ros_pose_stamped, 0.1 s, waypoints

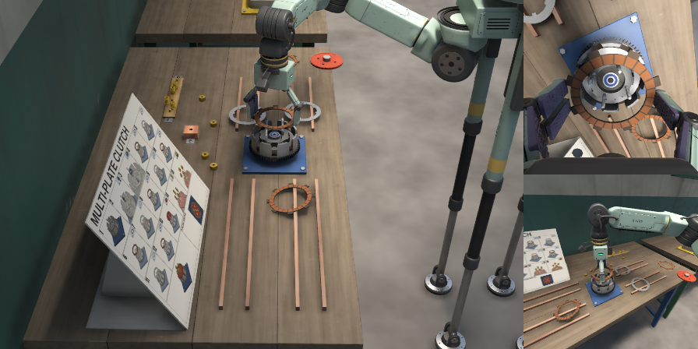R 698 200 119, 0 0 -100, -93 38 0, 102. Base. Camera 691 1672 1052, 2 -80 -60, -100 -2 -1
pose: {position: {x: 0.6983, y: 0.2001, z: 0.1187}, orientation: {x: -0.557, y: 0.831, z: 0.000, w: 0.000}}
gripper: {position: 0.1023}
base: {forward: 0.0000, left: 0.0000, turn_left: 0.000}

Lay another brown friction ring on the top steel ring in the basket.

pose: {position: {x: 0.6984, y: 0.2006, z: 0.1178}, orientation: {x: -0.557, y: 0.831, z: 0.001, w: -0.001}}
gripper: {position: 0.0928}
base: {forward: 0.0013, left: -0.0002, turn_left: 0.000}
